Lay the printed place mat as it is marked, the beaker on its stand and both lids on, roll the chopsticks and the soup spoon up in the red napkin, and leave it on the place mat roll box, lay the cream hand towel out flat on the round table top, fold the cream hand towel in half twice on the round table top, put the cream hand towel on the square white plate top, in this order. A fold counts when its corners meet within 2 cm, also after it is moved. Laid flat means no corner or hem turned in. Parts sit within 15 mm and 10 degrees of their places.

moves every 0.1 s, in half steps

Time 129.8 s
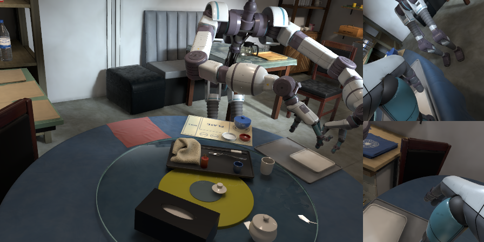C526 R652650556522596515558500419119t521486652i530630654m506630655e528602631 L700678591479597485559500419035t521480653i521404654m508446593e736601680

R506498501
hold
hold
hold
hold
Ri498500500m500488500
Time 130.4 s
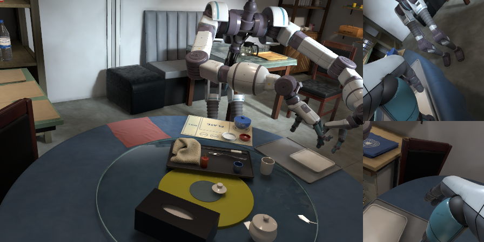C526 R653649556521597515559500419119t521486652i530630654m506630655e528601630 L700678591479597485559500419035t521480653i521404654m508446593e736601680

Ri495500500m500459491
Ri493500499m501434465
Ri494500499m502443445
Rm500471454
Rm501491475
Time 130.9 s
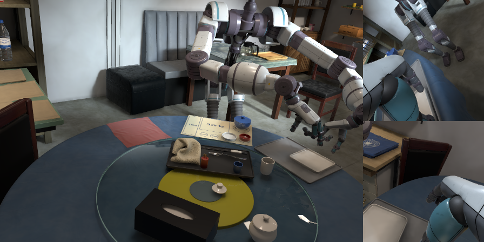C526 R653649556521597515559500419086t521486652i522629653m508556599e528601630 L700678591479597485559500419035t521480653i521404654m508446593e736601680

Rm501498491
hold
hold
Rm500499499
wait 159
R501506502t500501500i500493502 L500506500
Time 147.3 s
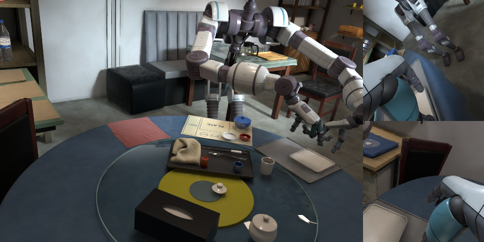C526 R653649556521597515559500419085t521486652i522629653m508554593e528601630 L700678591479597485559500419035t521480653i521404654m508446593e736601680

R501516502t500504501i500488502 L500512500
R501530502t500507501i500486501 L500520500
R500538500t500509501i500488500 L500524500
R501544502t500511500i500490500 L499528498
R501548502t500511500i500490500e503518505 L499528498500502500500
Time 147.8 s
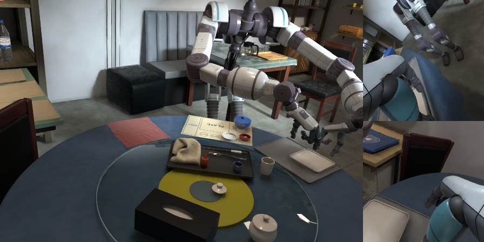C526 R653657557521597515559500419064t522497653i522610654m508554593e529605632 L700683591479597485559500419035t521480653i521404654m508446593e734604680

R501550502t500511500i500490500e503516505 L499526498
R500548500t500510500i500490500 L500526500
R501548502t500511500i500494500 L496518498
R499548503500498500500t500511500i500495500 L492512495
R499550503t500502500i500497500 L488508493
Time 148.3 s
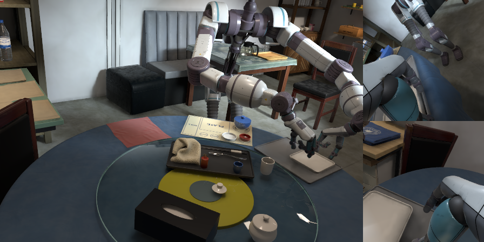C526 R653670557520597515559500420039t522516653i522597654m508554593e531610633 L699688590479597485558500419035t521480653i521404654m508446593e732606678

R502548499t500510500i501487499m500500497 L486508490
R503550501t500501500i499500500m500501500 L482508488i500499501
R502548499t499504500i499503500m500500501 L482508488
R500540500 L482508488
R499536498t500501500e503510505 L483508489
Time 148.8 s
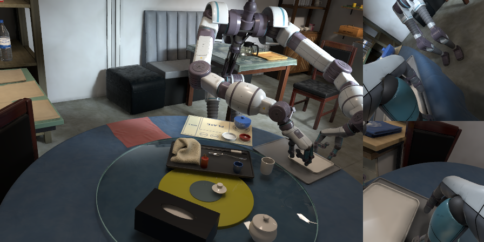C526 R653682558520597516559500420034t521520653i521596654m508554593e533616635 L697687588479597486558501419035t522480653i522404655m508446593e729606676

R499528498e504506502 L482510488i499499500
R501522497e504506502 L485512488i498499500
R502522499e504508502 L486514490
R501522497 L491516494
R501520497 L491518494
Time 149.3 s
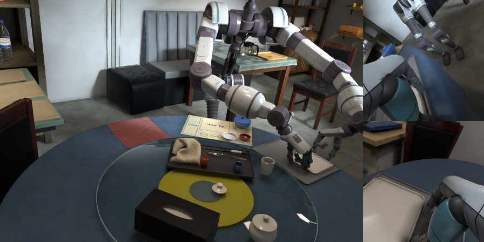C526 R653687558520597515559500420034t521520653i521596654m508554593e534617636 L695687587479597486558501418035t521480653i521404655m508446593e727606674

R501518497 L492520495
R501514497
R501512497
L494520494
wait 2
R501506497 L494516494
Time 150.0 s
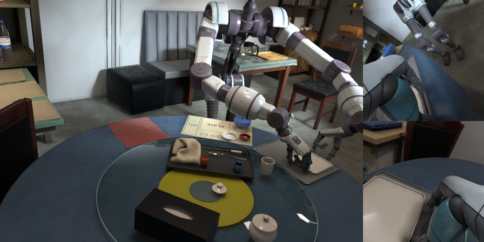C526 R653689558520597515559500420034t521520653i521596654m508554593e535618636 L695687587479597486558501418035t521480653i521404655m508446593e727607674

R499504498 L495514496
R500500500 L496510498e508496505
L499504498
R502498499 L500502500i499499500
L500498500
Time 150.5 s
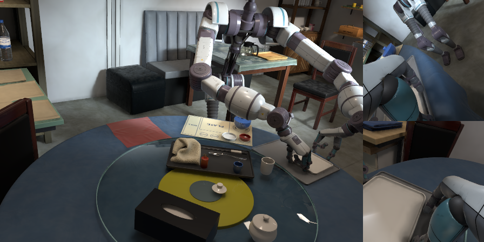C526 R653689558520597515559500419034t522520653i521596654m508554593e534618636 L695687587479597486558501419035t521480653i521404655m508446593e728606675

hold
hold
Li500501500
hold
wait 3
R501504502
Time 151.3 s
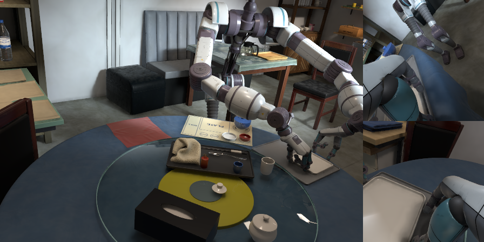C526 R653688558520597515559500420034t522520653i521596654m508554593e534618636 L695687587479597485559500419035t521480653i521404655m508446593e729605675

hold
hold
hold
R497500499 L499500498
R493500497 L495500496
R491500494 L491500494
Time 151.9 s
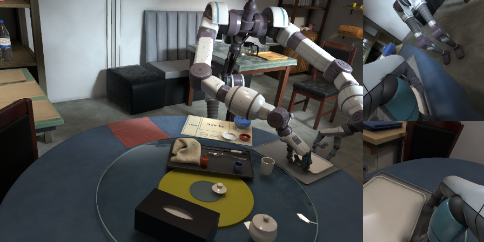C526 R653689558520597515559500420034t522520653i521596654m508554593e534618637 L695687587479597485559500419035t521480653i521404655m508446593e729605675

R489502490 L488502493
R487502492 L487502492
R486502490 L486500490
R486502490 L486500490
R486500490 L487500492t499500500
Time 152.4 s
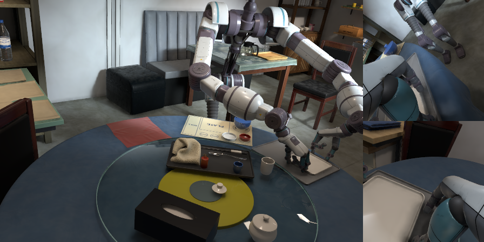C526 R650689555521597515559500420034t522520653i521596654m508554593e533618637 L692687585479597485558500419035t522480653i521404655m508446593e726606673

R488500493 L487502492
R492502495 L488502493
R496502498 L492504495
L496508498
L499508498
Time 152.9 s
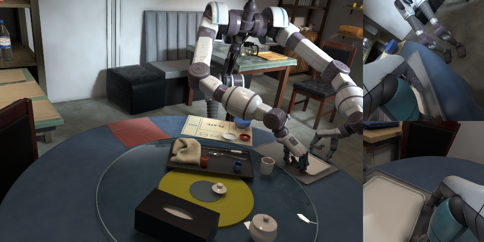C526 R648689554521597515559500420034t522520653i521596654m508554593e533618637 L689687583479597485559500419035t522480653i521404655m508446593e724606671

L500506500
L500504500t499500500
hold
hold
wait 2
R501500502 L500502500
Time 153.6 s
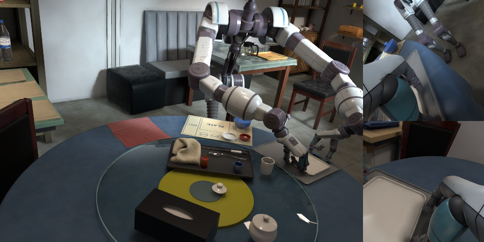C526 R648689554520597515559500420034t522520653i521596654m508554593e533618637 L689688583479597485559500419035t521480653i521404655m508446593e724607671

R504500502 L499502498
R505502504 L498504497
R505502504 L495502496
R505500504 Lt500501500
L493502497
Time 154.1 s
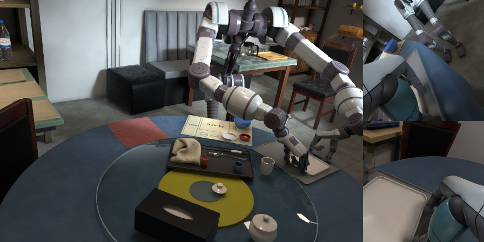C526 R649689555520597515559500419034t521520653i521597654m508554593e533618637 L689689583479597485559500419035t522480653i522404655m508446593e723607671

R507500503
L495502496t499500500
R505502504 L495502496
Ri501499501 Lt498500500i499500500
Rt502499500i501498501
hold
Lt497501500
R508502505i501498500 L492502495
R509502506
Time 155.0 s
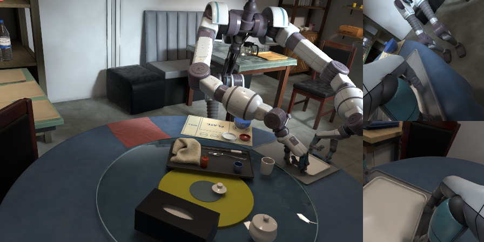C526 R649688555520597515559500419034t520520653i521597655m508554593e533618637 L689689583479597485558500419035t523480653i522404655m508446593e723607671

R510500508t503499501 L491500494t496501500
R510498508 L490498492
R510494508i501498499 L490494492
R510488508t504499500 L490488492t495501500i498500499
R510484508 L491484494t494501500
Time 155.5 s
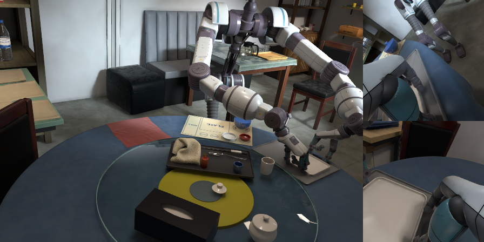C526 R649688555520597515559500419034t520520654i521597654m508554593e532618637 L689688582480597486558500419034t523479653i523403655m508446593e722607670

R511482510501498497500i501497500 L490480495
R511484510t505499500 L491482497i497501500
R513486508e499490496 L492482495t493502499
R512488507 L491486494
L491490494t492502499
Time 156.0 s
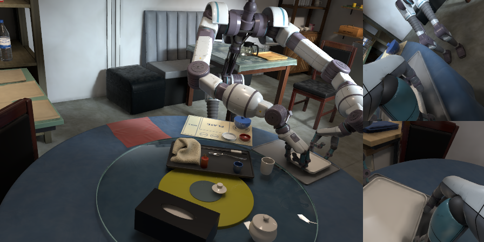C526 R649684555521597515558500419034t520520653i521597654m508554593e531616636 L689685582480597485558500419034t523480653i522404655m508446593e724605671

R511496510t506499500
Li497501500
Ri502497500 L490496495
Lt492502500
hold
R511496510t506499501 L490494495
R511490510i502496501 L488488496i497500499
R510484512t506499501 L486482497e504488499
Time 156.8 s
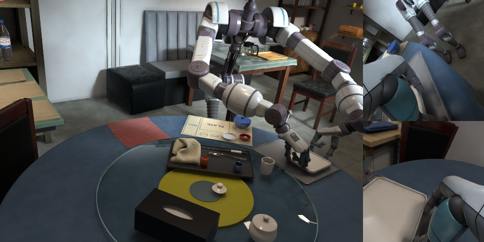C526 R649683555521597515558500419035t521519653i521596655m508554593e531615636 L689684582480597486558500419035t522481654i521405655m508446593e724605671

R509476513 L484476498
R506470517i502497500 L483468499t492501499
R505466518 L481462500
R502464518t507500500 L478460503i497499500
R499464520502496499500 L473460506498498504500
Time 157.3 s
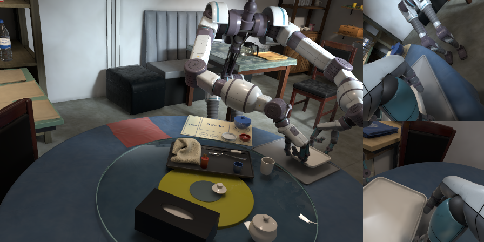C526 R647676556521597514558500419035t521519654i521596655m508554593e527613635 L687677584480597486558500419035t521481653i521404654m508446593e727602672

R495468525502494499500 L467466515498496504500t492501499
R489474531502492499500 L461470521499494503500t492501499
R482480535502490499500t507501500i502498499 L451478527499492503500e526498521
R477484539501488497500 L445482533498490504500e528500525
R474488541501488497500 L441486538498490504500e529504529
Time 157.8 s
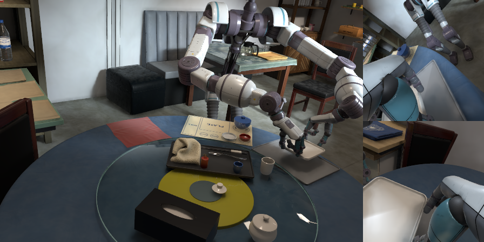C526 R641671560519597515562500421035t521519653i521596654m508554593e518611637 L680672590481597485562500421035t521480653i521404655m508446593e734601678

R473490544503488498500 L440488539498490504500e524506530
R473494544503488498500 L438490540498490504500
R473494544502486499500 L438490540498488504500
R472494545502486499500 L438490540498488504500t492500500
R473494546502486499500e457492514 L438490540498488504500
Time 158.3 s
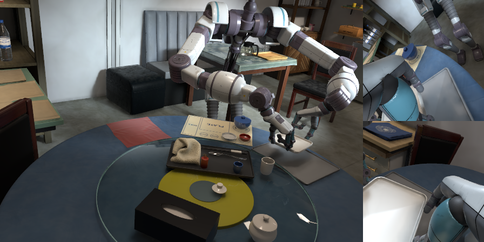C526 R631669569518597517569500428035t521520653i521596654m508554593e506610641 L666670602483597483570499428035t521480653i521404655m508446593e740603686

R471494547503488498500i502497501e458490516 L438488540498490504500
R473494546503488498500t508501500 L440488539498490504500
R472492545503488498500 L439488538498488504500t492501499i498500499
R473496546502486499500 L437492539499488506500e508506512
R473494546502486499500 L439488538498490504500
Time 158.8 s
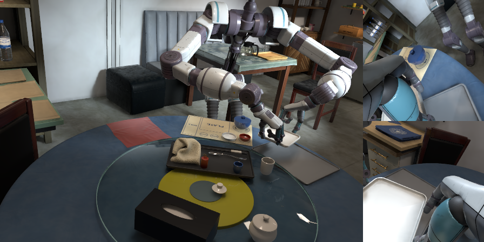C526 R620668578516597519576500435034t521520653i521596655m508554593e495608645 L652669614484597481576500435035t522481653i522404654m508446593e744604690

R473494546502488499500 L440488537498490504500
R473494546503488498500 L440488537498490504500i497500500
R475496545503488498500i503497500 L444490534498490504500t491500499
R480496539502490499500 L451490527498490504500t490500499
R486498533502490499500t509501501 L461492521498492504500
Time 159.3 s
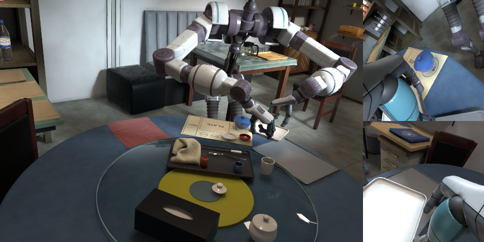C526 R611666586515597520581499441034t521520653i521596655m508554593e486607650 L640667624486597480581500441035t522480653i522404654m508446593e745605693

R494498528 L472494511i497500500
R500500522t509501500 L479494504e499496496
L486496497498498504500t490500499
R509500513i502498500 Li497499500
Rt509502500
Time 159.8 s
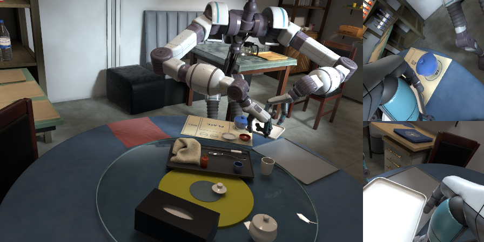C526 R609666588514597520582500443035t521519653i521596655m508554593e483606652 L637667627486597480582500443035t522481653i522404655m508446593e745605693

R510498512502498499500
hold
R509500513502498499500i502499500 L490494492
R504500517 L486496497498498501500
R500500522502496499500 L479496504497496502500
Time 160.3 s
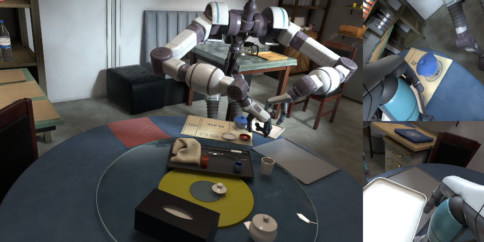C526 R608666589514597521583500444035t521519653i521596655m508554593e483606652 L636667628486597480583500444035t522480653i522404655m508446593e745605693

R494500528502494499500 L471496510497496502500
R487500535502492499500t510502501e480492513 L462494518497494502500i496499500
R479500540502492499500e473490517 L453494526497492502500
R473500544502490499500e469492522 L444494532497490502500
R471502547503488498500t510502500e467496526 L441496534497490502500
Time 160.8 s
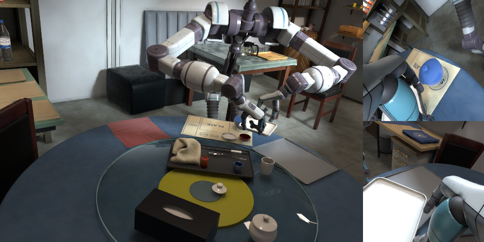C526 R602666594513597521586500449035t521520654i521596655m508554593e477604656 L628667635488597479586500448035t522480653i521404655m508446593e744607693

R468500547503488498500e467494526 L439494535497490502500i497498499
R470502549503490498500e465492527 L439496535497490502500
R468502550502490499500 L439496535498490504500t491499499
R470500549502488499500 L441494534498490504500
R470500549503488501500 L441494534498490504500
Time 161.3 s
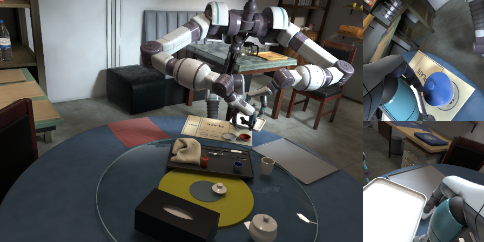C526 R591666604511597522591500458034t521520653i521596655m508554593e468602663 L612666647490597478590500457035t522480653i521404655m508446593e741610691

R470502549503490501500 L442494535497490502500
R468502550503490498500i503499500 L441496534497490502500
R466502551503490498500t511503500 L439496535497490502500t491500500
R468500550503490498500 L441496534498490504500
R468500550502490499500 L441494534496490505500
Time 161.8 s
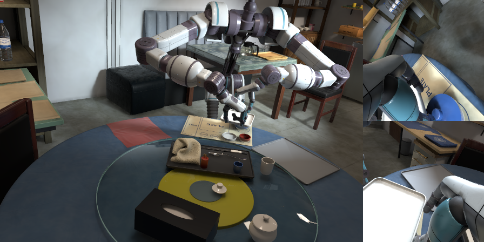C526 R581665613509597523594500465034t521520653i522596654m508554593e461599670 L599666658492597478594499465035t523480654i521404654m508446593e734616687

R468502550502488499500 L443496533495490503500e465526482
R468502550502488499500i502498500 L441496534497490502500
R468502550503490498500i501498500 L441496531498490504500
R466502551503490498500 L441496531498490504500
R466502551503490498500 L443496533497490502500
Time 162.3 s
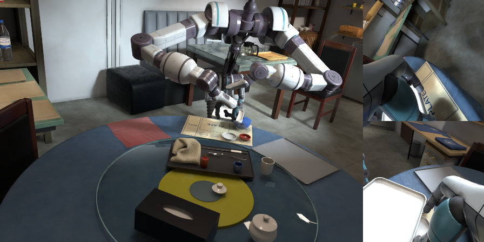C526 R573666622507597524596500473034t521520653i522596654m508554593e454596678 L586667667494597477596499473035t523480654i521404654m508446593e724624683

R466500551502490499500 L443494533497490502500t491500499
R468504547502490499500 L445498529498490504500
R472508545503492501500e479480526 L450502526498490504500
R476514540504494499500t510502499 L457508521497492502500
R481520534503494498500 L465516513497494502500
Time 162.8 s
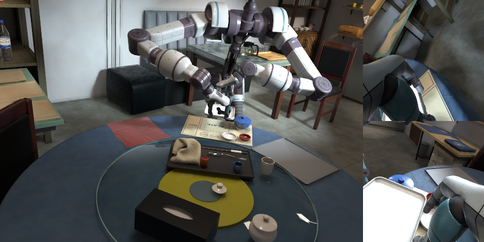C526 R563667631504597524598500482034t521520653i522596654m508554593e448591685 L573668677496597476598499481035t523481654i521404654m508446593e711634681

R489528527 L477524505
R497534521 L487532499497498502500
R503540515t510503501 L495536492
R504544514 L498540489t491499499
R503544512t511503501i501500501 L498540489i498497500
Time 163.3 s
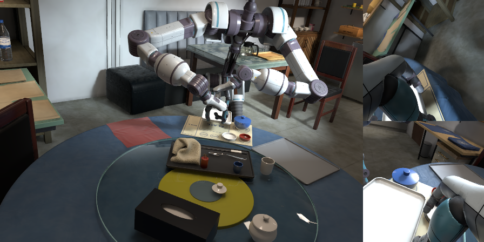C526 R562676632504597525599500483035t521519653i522595654m508554593e448594686 L571677679496597476598500482035t523481653i521404654m508446593e709640685

R505540511502500499500 L498538489i497497500
R505538511t511503500 L500534488
R505532511 L500528488
R505524511t511504500i501500500 L500520488
R503518512 L498512489
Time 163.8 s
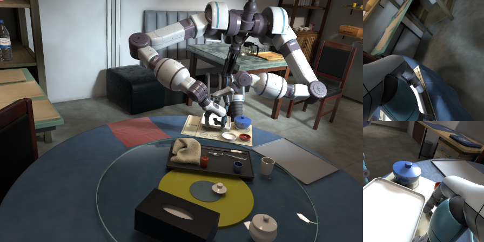C526 R562684632504597525599500483034t521520653i522596655m508554593e449597686 L571685679496597476598500482035t523480653i521404655m508446593e710643689

R503512512i501500499 L497506488
hold
Li498497500
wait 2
L500498488t490500499
R505504511 L500500488
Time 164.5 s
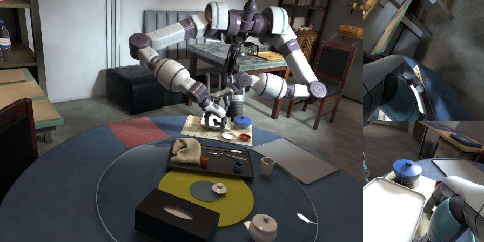C526 R562685632504597525599500484034t521520653i521596654m508554593e450598686 L571685679496597476598500482035t523480653i521404655m508446593e710643689

R505508511502502499500 L500504488
R505512511 L500508488e502494496
R505514511 L500510488497502502500
R505514511502502499500i501500501 L498510487
R505514511 L500510488
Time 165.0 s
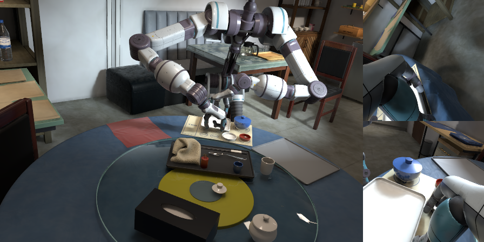C526 R562687632504597525599500483034t521520653i521596655m508554593e450599686 L571688679496597476598500482035t523480653i522404655m508446593e710643689

R505512511502504499500 L500508488
R505510511 L500504488
L500502488
R505504511
hold
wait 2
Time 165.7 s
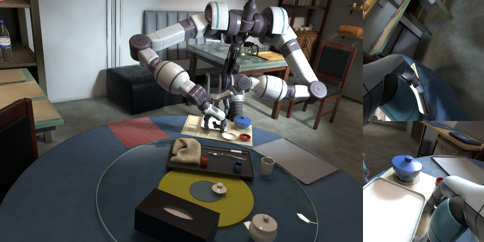C526 R562689632504597525598500482034t521520653i522596655m508554593e450599686 L571689679496597476598500482035t523481653i522404655m508446593e711643690

L499498491i497497499
R503504508i500500499
R503504505 L498498494
R502502503 L499498496i497497500
R502500503t510504499 L501498497
R501500502 L502498499497502499500t497496500i499501500m500500499
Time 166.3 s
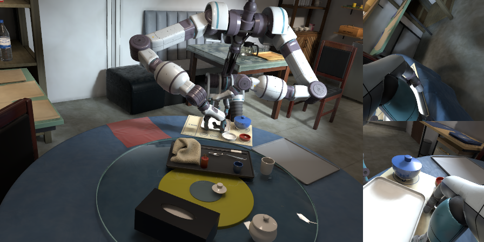C526 R562689632504597525598500482034t523520653i521596654m508554593e450600686 L572689679495597476598500482038t521482653i521402654m508446593e711644690

R502500499t508504499 L500498500t500492500i501507500m500500497
R502500499i500500501 L499498503t501489499i502510499m500501496
R501500497t505503500e501494494 Li501508499m500500496
R499498496t502502500 L502500503t500498500i500502500m500500496
R498498494t500501501 L502498506t499503500i499497501m500500496
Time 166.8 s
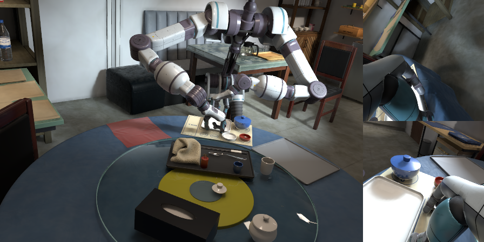C526 R562689631505597525598500482031t529523653i522596655m508554593e451599685 L572689680495597475598500481024t522473653i522411654m509446587e711644690

R499490496t498500501 L502490506i499496501m500500496
R499482496t494498500 L502482506t499506500i499495500m500500507
R499472496t494497500 L502474503t500505500i500495500m500500508
R499470496t495498500 L501470504
R499472496 L499472503
